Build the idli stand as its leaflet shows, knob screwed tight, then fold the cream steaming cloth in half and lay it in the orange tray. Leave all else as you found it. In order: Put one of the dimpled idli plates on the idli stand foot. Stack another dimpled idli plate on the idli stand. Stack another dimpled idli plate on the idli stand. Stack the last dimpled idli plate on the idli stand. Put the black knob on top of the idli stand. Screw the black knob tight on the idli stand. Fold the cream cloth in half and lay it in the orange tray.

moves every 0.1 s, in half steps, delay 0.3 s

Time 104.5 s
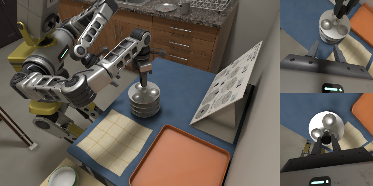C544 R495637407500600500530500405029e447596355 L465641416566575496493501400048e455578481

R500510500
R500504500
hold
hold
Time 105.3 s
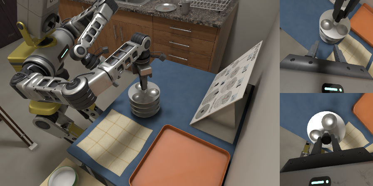C544 R494641407500600500506500400029e446598354 L465641416566575496493501400048e455578481

R501506498500620500500
R501506498500622500500
R501506498500622500500
R501506498501620498500
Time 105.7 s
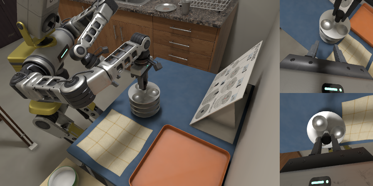C544 R494641407500600500434500425029e446596354 L465641416566575496493501400048e455578481

R501506498501620498500
R501506498500622500500
R501506498500622500500e496486500
R501506498498620499500
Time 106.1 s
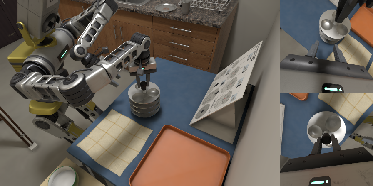C544 R494641407500600500400500505029e446594354 L465641416566575496493501400048e455578481

R501506498498620499500
R501506498500622500500
R501506498500622500500
R501506498498620499500e495482504
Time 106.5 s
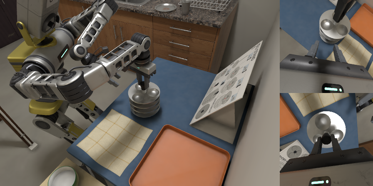C544 R494641407500600500442500581029e445591355 L465641416566575496493501400048e455578481

R500506500498620499500
R500506500500620500500
R500506500500620500500
R500506500500622500500
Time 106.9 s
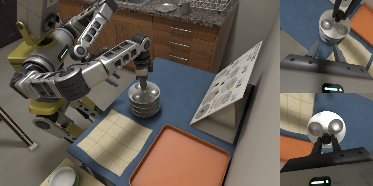C544 R494641407500600500538500592029e444588355 L465641416566575496493501400048e455578481

R500506500500622500500
R500506500500620500500e495480508
R500504500500620500500
R500500500500612500500
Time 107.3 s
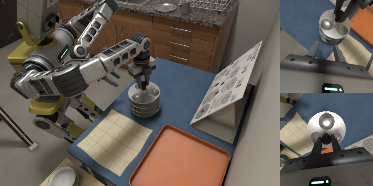C544 R494642407500600500593500538029e443585356 L465641416566575496493501400048e455578481

R500500500500570500500
R500500500500526500500
hold
hold
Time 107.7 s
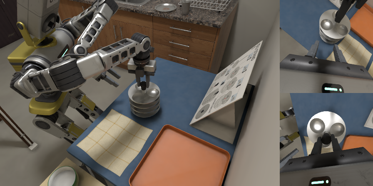C544 R494642407500600500593500464029e442581357 L465641416566575496493501400048e455578481

R500500500500500500514
hold
hold
hold
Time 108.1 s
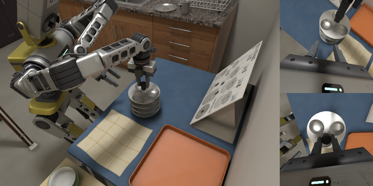C544 R494642407500600500593500463043e442581358 L465641416566575496493501400048e455578481

R500500500500492500500
R503500499500450500500
R504500498500406500500
R502500497500384500500
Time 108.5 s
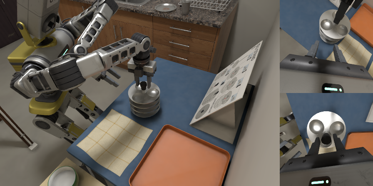C544 R494641407500600500595500470043e442581357 L465641416566575496493501400048e455578481

R501502498500380500500
R500500500500380500500
R500500500500380500500e504510498
R500500500500378500500
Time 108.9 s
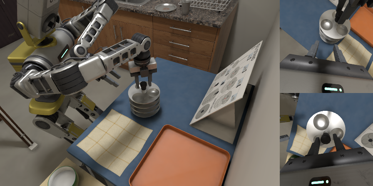C544 R495642406500600500591500542043e443585356 L465641416566575496493501400048e455578481

R500500500500378500500
R500500500500380500500
R500500500498380499500
R500500500498380499500
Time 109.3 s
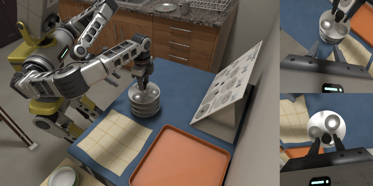C544 R495641406500600500513500599043e444588355 L465641416566575496493501400048e455578481

R500500500500380500500
R500502500500378500500
R500502500499378502500e502504501
R500500500499380502500
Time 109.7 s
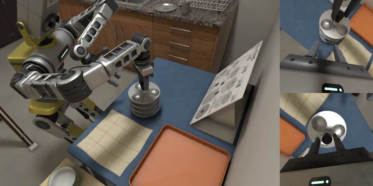C544 R495641406501600500439500579043e445592354 L465641416566575496493501400048e455578481

R500498500500380500500
R500500500500380500500
R500500500500380500500
R500500500500380500500
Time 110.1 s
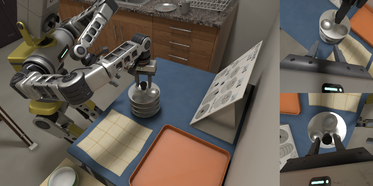C544 R495642406500600500400500490043e445594354 L465641416566575496493501400048e455578481

R500500500500378500496
R500502500499378502500
R500500500499388502500
R500500500500430500500
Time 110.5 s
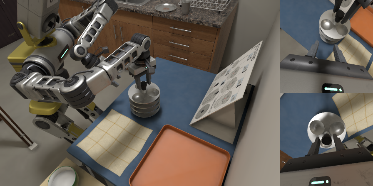C544 R495642406500600500446500416039e446597354 L465641416566575496493501400048e455578481

R500500500500474500460
hold
hold
hold
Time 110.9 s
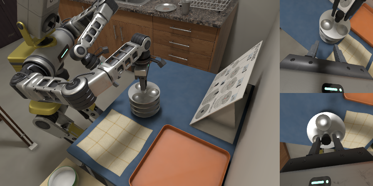C544 R495642407500600500486500401030e447598354 L465641416566575496493501400048e455578481

R499500497500510500500
R499502497500550500500e497490498
R499504497500594500500
R499506497500618500500
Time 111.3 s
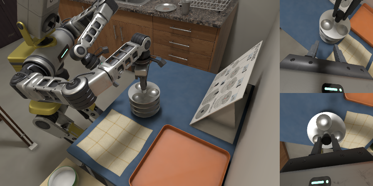C544 R495642407500600500479500402030e447598354 L465641416566575496493501400048e455578481

R501506498500622500500
R501506498501622498500
R501506498501624498500
R503506499501624498500e496486500
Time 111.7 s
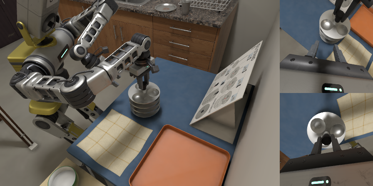C544 R495642406500600500419500441030e446596354 L465641416566575496493501400048e455578481

R503506499501624498500
R504506500501624498500
R504506500499622497500
R506506499499622497500
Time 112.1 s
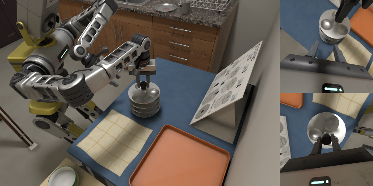C544 R494642406500600500404500527030e445593354 L465641416566575496493501400048e455578481

R506506499499624497500
R506506499498624499500e495482504
R507506497498622499500
R507508497498624499500
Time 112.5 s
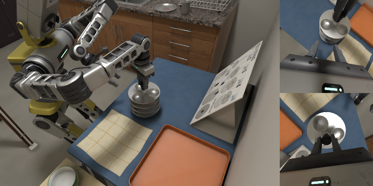C544 R494642406500600500461500592030e445592354 L465641416566575496493501400048e455578481

R507508497498624499500
R505508496498624499500
R505508496498624499500
R505508496498622499500
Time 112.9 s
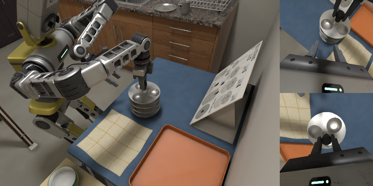C544 R494642407500600501557500582030e444588355 L465641416566575496493501400048e455578481

R504506493498622499500e495478508
R504504493498624499500
R503502495498616499500
R503502495497574501500
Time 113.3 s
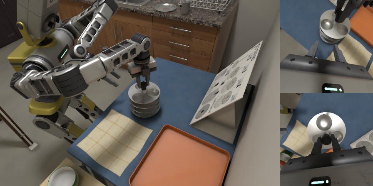C544 R494642407500600501598500518030e443585356 L465641416566575496493501400048e455578481

hold
R502502494498506499500
hold
hold
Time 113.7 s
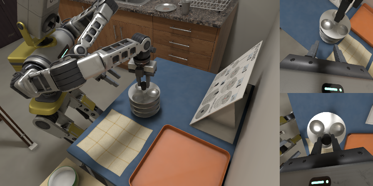C544 R495642407500600500593500464030e442582358 L465641416566575496493501400048e455578481

R500502496498502499514
hold
hold
hold
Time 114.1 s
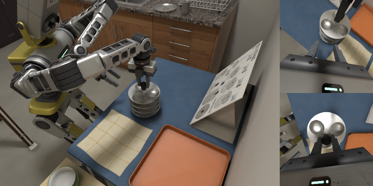C544 R495642407500600500593500464035e442582357 L465641416566575496493501400048e455578481

R500498500500492500500
R500500500499450502500
R501500498499406502500
R500500500500384500500
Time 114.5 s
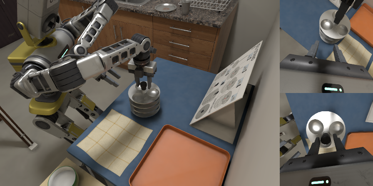C544 R495642406501600500594499466044e442582357 L465641416566575496493501400048e455578481

R500500500500380500500
R500502500500380500500
R500500500500380500500
R500500500500378500500e502510497
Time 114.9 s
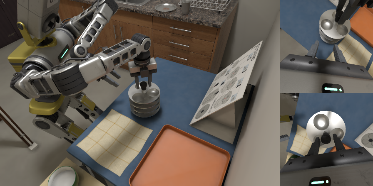C544 R495642406500600500586500552044e443586356 L465641416566575496493501400048e455578481

R500500500500378500500
R500500500500380500500
R500500500500380500500
R501500498500380500500
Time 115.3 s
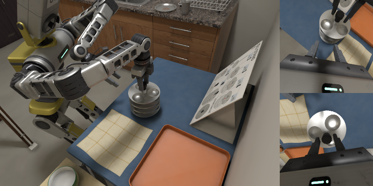C544 R495642406500600500524500597044e444589355 L465641416566575496493501400048e455578481

R500502500500380500500
R500500500500380500500e503508499
R500500500500378500500
R500500500500378500500
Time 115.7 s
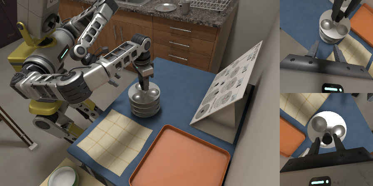C544 R495642406500600500439500579044e445593354 L465641416566575496493501400048e455578481

R500502500500380500500
R500500500500380500500
R500500500498380499500
R500500500500380500500e503504502
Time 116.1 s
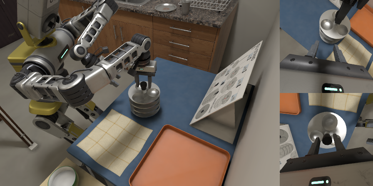C544 R495642406500600500400500501044e446595354 L465641416566575496493501400048e455578481

R500500500499380502495
R500500500500378500500
R500500500500386500500
R500500500500430500500
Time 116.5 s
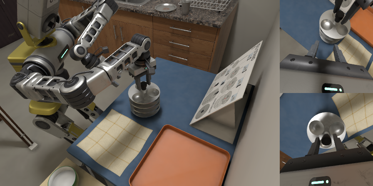C544 R495642406500600500445500416039e446596354 L465641416566575496493501400048e455578481

R500500500500474500461
hold
hold
hold
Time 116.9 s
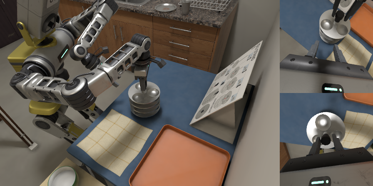C544 R495642406500600500486500401030e446598354 L465641416566575496493501400048e455578481

R499502497500510500500
R499502497500552500500
R499504497500596500500
R499506497500618500500e497486501
R499506497500624500500
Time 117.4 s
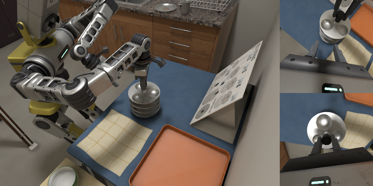C544 R495642406501600500479500402030e446598354 L465641416566575496493501400048e455578481

R499506497501624498500
R501506498501622498500
R501506498501622498500
R503506499501624498500
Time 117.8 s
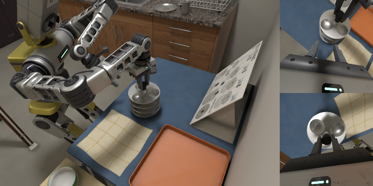C544 R495642406500600500408500461030e446595354 L465641416566575496493501400048e455578481

R503506499499624497500
R504506498499624497500e496486500
R504506498499624497500
R506508499499624497500
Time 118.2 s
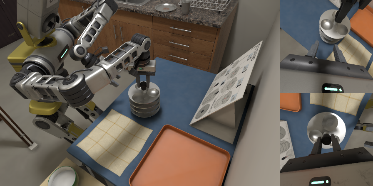C544 R494642406499600500407500537030e445594354 L465641416566575496493501400048e455578481

R507508497498624499500
R507508497498624499500
R505508496498624499500e494484501
R505508496498624499500e493480503
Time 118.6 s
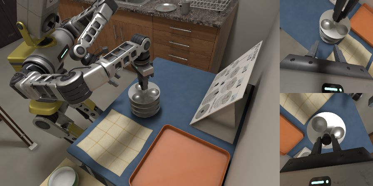C544 R494642407499600500482499598030e445591354 L465641416566575496493501400048e455578481

R506508494498624499500
R506508494498624499500
R504508493498624499500
R504508493497624501500
